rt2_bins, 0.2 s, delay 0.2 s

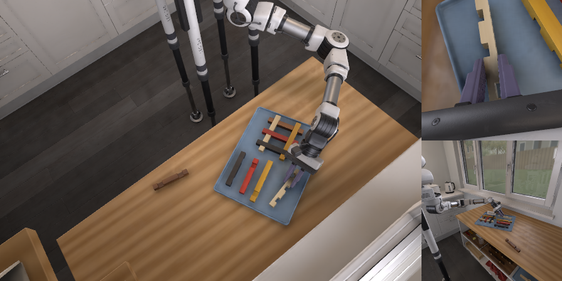R 803 -271 26, 15 -70 -70, -98 -21 0, 17. Base. Camera 1024 -606 1092, -43 19 -88, 60 79 -13

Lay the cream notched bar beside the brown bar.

0 127 128 152 128 128 128 231 128 128 128
